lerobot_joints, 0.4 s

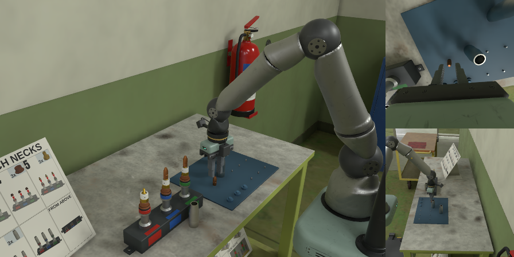R joints -46 23 -30 120 17 41 14, 440 143 879, 0 0 -100, -18 -98 0, 27. Torso joints 462. Base. Camera -137 1035 1525, 55 -72 -42, -79 -61 2
{"j1.pos": -45.7, "j2.pos": 22.9, "j3.pos": -30.4, "j4.pos": 120.2, "j5.pos": 17.4, "j6.pos": 41.2, "j7.pos": 14.2, "grip.pos": 25, "t1.pos": 462.1, "forward.pos": 0.0, "left.pos": 0.0, "turn_left.pos": 0.0}

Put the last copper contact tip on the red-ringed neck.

{"j1.pos": -43.6, "j2.pos": 26.4, "j3.pos": -28.0, "j4.pos": 121.2, "j5.pos": 20.3, "j6.pos": 37.0, "j7.pos": 12.0, "grip.pos": 25, "t1.pos": 462.2, "forward.pos": 0.0, "left.pos": -0.2, "turn_left.pos": 0.0}
